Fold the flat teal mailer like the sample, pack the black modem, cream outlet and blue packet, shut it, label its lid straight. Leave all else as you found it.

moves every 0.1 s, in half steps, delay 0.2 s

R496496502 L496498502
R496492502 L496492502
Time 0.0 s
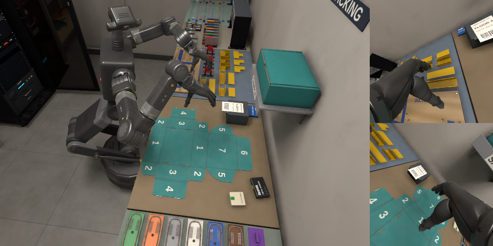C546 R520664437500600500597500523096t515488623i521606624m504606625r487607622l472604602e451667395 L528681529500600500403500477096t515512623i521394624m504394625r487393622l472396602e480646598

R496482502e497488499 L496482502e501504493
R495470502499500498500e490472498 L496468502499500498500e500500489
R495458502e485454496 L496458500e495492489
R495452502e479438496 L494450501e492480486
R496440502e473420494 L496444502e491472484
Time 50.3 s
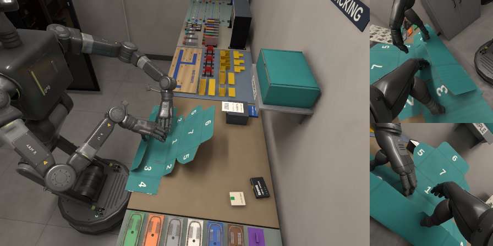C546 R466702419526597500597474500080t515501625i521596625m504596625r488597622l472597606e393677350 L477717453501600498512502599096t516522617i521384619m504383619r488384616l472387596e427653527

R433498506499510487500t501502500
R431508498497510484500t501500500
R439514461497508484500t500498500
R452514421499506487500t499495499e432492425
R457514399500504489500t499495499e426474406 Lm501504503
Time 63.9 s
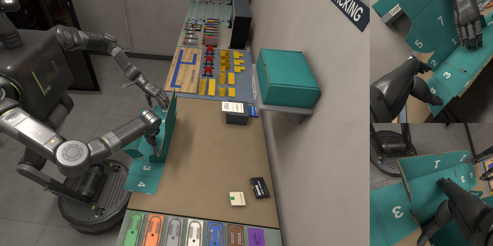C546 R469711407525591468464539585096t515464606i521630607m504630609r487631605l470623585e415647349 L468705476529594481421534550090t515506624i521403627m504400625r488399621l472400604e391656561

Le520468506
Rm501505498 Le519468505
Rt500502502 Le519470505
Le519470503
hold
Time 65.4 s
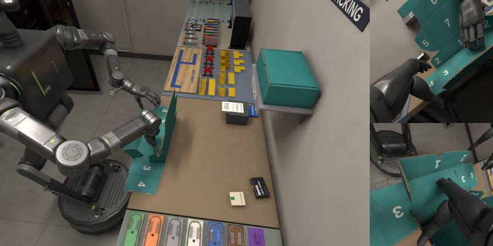C546 R468711406525591468464540584096t515464606i521630607m503630608r487631605l470624585e415646349 L455705474549586486417551523096t515510624i521397625m504396625r488396621l472398603e387660560

Rm501506499 L538510477502484499500
L549508496503488507500e532512473
L556508497502486514500e543508468
L566506497502474523500e554514450
Rm502506499 L571506493500464530500e561520429
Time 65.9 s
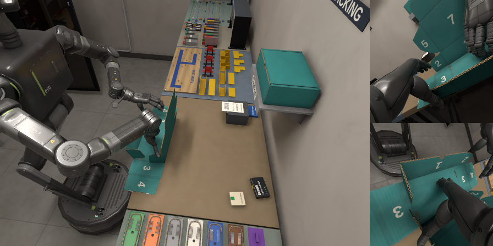C546 R469711406525591468464539585096t515464606i521630607m504630608r487631605l470624585e415647349 L465708468550587494414550510096t515510624i521397625m504396625r488396621l472398603e394671548

L554504489500464529500
L530502489499468522500
Rt501502501 L517502490498470521500
L516502491498468521500t501499500
Rm501505498 L515504485494460522500
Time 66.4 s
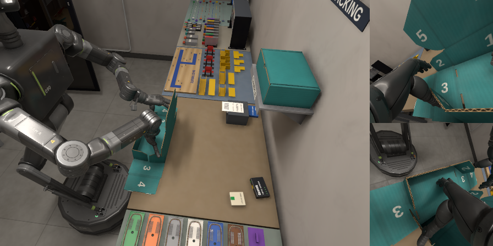C546 R469711406525591468464539585096t515464606i521630607m504631608r487631605l470624585e415646349 L476710466529596505406529483096t515511623i521397625m504396625r488396621l472398603e406676532

L513506481492458526500t501499500
L514506498492478527500
L519504522492506526500
L521504532493526518500e506474543
Rt500502503 L523500527495534509500
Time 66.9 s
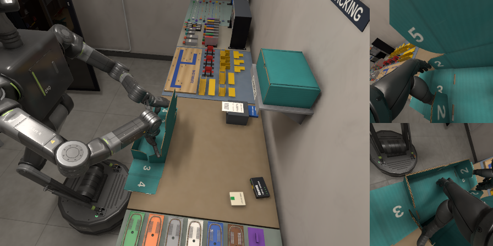C546 R469712406525591468464539585096t515463605i521630607m504632607r487631605l470624585e415646349 L480712465505600503407506463096t515509624i521397625m504396625r488396621l472398603e411677521

Rm500504500 L523498523499536503500
Rt500503502m500504499 L520498522499536503500t500501500
L511498519499534503500
L501498517500534500500
L496498515500534500500
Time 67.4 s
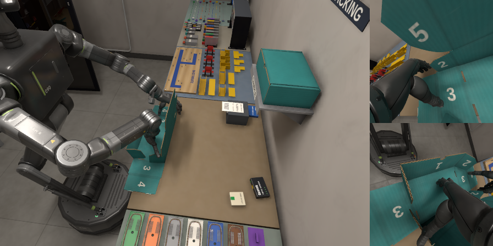C546 R469712406525591468464539584096t515463606i521630607m504631608r487631605l470624585e415646349 L485712471500600500400500493096t515510624i521397625m504396625r488396621l472398603e411671532

L493498510500536500500
Rm501504500 L494498485500544500500
L490500463500552500500
L474500472500554500500
Rt500502502 L457500493500552500500
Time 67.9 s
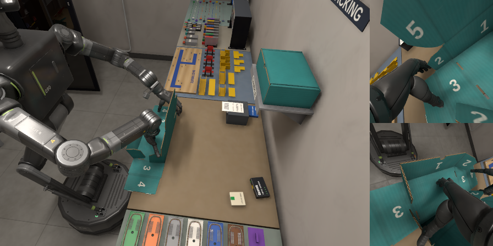C546 R469711407525591468464540584096t515464606i521630607m504630608r487631605l470624585e415646349 L483712470500600500404500529096t515510624i521397625m504396625r488396621l472398603e410667538

L444500503498540501500
L443500495498526501500
L454502470501506502500e498502501
Rm500505499 L469502446503492503500e515520469
Rt499502501 L485502426504490505500e528528444
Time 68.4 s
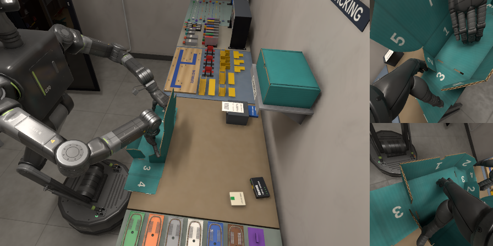C546 R469711407525591468464539585096t516464606i521630607m504630608r487631605l470624585e415646349 L471712467500600500417500555096t515510624i521396625m504396625r488396621l472398603e406664545

L495504419502494505500
L496512423502486505500
L500506436503474503500t502499501i500501500
Rm500505499 L495502445503462503500
L493500450503454503500i500499500
